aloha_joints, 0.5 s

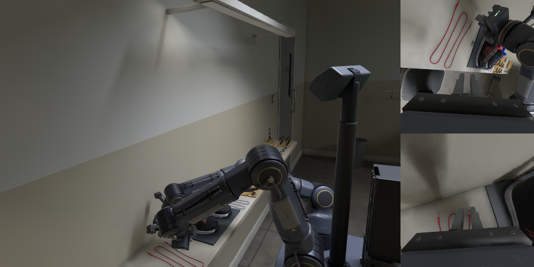R joints -31 78 23 37 -61 71 67, 638 150 47, 40 -8 -91, -21 -98 0, 16. L joints 9 15 -19 100 35 72 -24, 436 256 153, 18 -71 -68, 23 -64 73, 13. Torso joints 471. Base. Camera -27 975 719, 47 -85 -23, -88 -48 -4
[0.153, 0.257, -0.334, 1.752, 0.605, 1.252, -0.426, 0.12, -0.534, 1.367, 0.407, 0.649, -1.066, 1.247, 1.162, 0.14, 0.471, 0.000, 0.000, 0.000]

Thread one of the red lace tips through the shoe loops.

[0.153, 0.257, -0.334, 1.751, 0.606, 1.252, -0.426, 0.12, -0.518, 1.375, 0.392, 0.696, -1.073, 1.201, 1.195, 0.14, 0.471, 0.000, 0.000, 0.000]
